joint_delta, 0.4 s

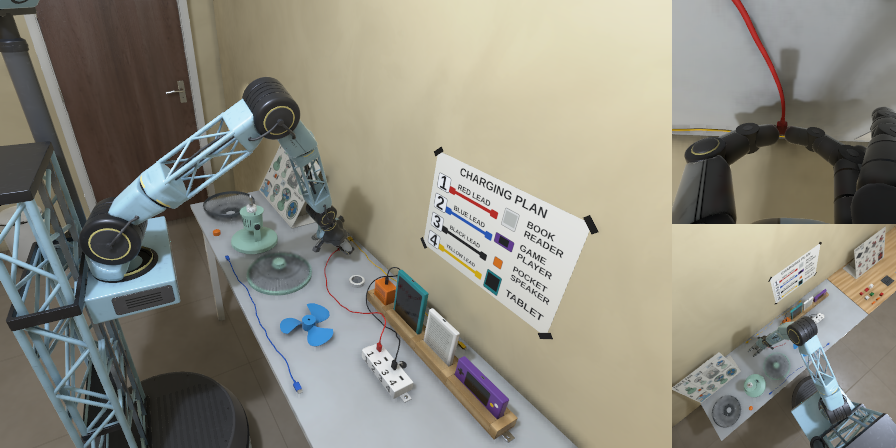R joints 10 51 23 111 -9 -6 -101, 777 174 43, 42 32 -85, -39 91 14, 6, tips 0 -18 158, 30 116 164, 0 11 160, -30 110 168. Torso joints 500. Base. Camera 206 -1011 940, 36 78 -52, 91 -41 2

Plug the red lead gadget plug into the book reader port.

R503494503501499506502494t500509496i500490507m500487494r500490505 B500500500
